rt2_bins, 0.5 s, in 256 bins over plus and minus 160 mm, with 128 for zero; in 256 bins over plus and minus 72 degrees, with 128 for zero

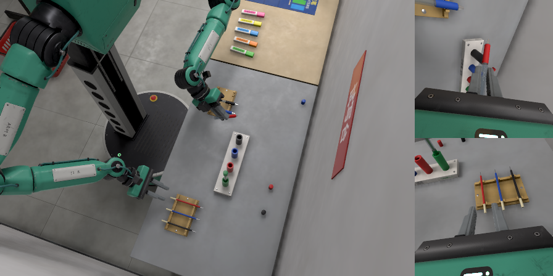R 432 -397 922, 78 9 -62, 12 -99 0, 30. L 518 -53 989, 70 -8 -71, 71 13 69, 11. Base. Camera 758 -579 2142, -21 34 -92, 90 43 -4

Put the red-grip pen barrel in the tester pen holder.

0 128 128 128 128 128 128 186 157 64 139 76 150 170 255 128 128 128
